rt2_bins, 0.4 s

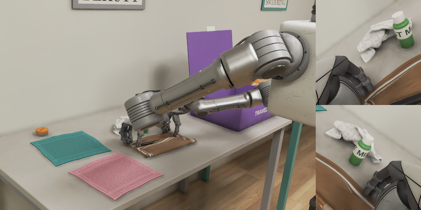R 692 -93 19, 0 5 -100, 100 0 0, 44, tips 14 21 134, 25 80 136, 7 81 135, -11 81 131. L 708 122 18, 1 -5 -100, -100 0 -1, 37, tips 14 -24 134, 25 -77 135, 7 -77 135, -11 -78 131. Base. Camera -357 1099 667, 66 -69 -31, -71 -71 7

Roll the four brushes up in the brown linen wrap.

0 128 128 124 128 128 128 147 128 128 128 128 128 128 128 128 128 128 128 128 128 128 124 128 128 128 164 128 128 128 128 128 128 128 128 128 128 128 128 128 128 128
